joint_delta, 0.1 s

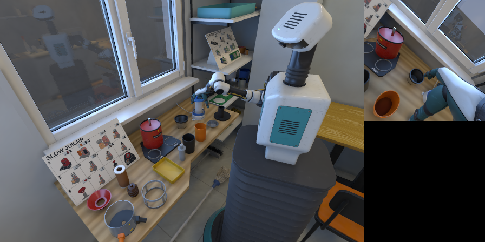R joints 1 50 126 32 -80 36, 440 -377 247, 4 0 -100, 98 -17 4, 96, tips 15 -12 123, 23 106 124, 6 106 125, -10 40 67, -21 39 60. Torso joints 399. Base. Camera 112 682 884, 33 -75 -57, -93 -37 -5

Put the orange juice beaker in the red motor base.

R498504499502504502500t500500500i500500500r500500500l500500500 B499508524
